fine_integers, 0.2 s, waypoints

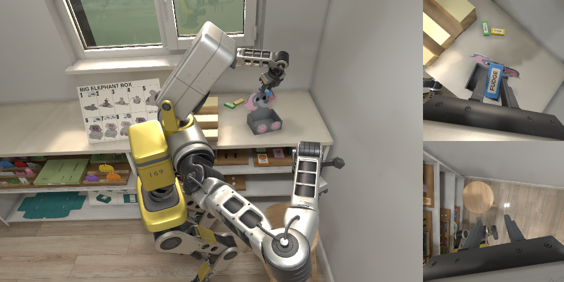R 372 -290 216, 21 0 -98, 0 -100 0, 46. L 549 327 218, -5 42 -91, 99 13 0, 29. Base. Camera -55 -677 923, 21 71 -67, 94 -33 -5
37217,-28954,21582,-31242,-46,-3281,4640,54948,32661,21821,-18374,-20961,-4068,2897,0,0,0

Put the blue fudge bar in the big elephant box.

37225,-28945,21575,-31236,-46,-3278,4640,56409,30295,17898,-19333,-20114,-4344,2670,-1,7,4
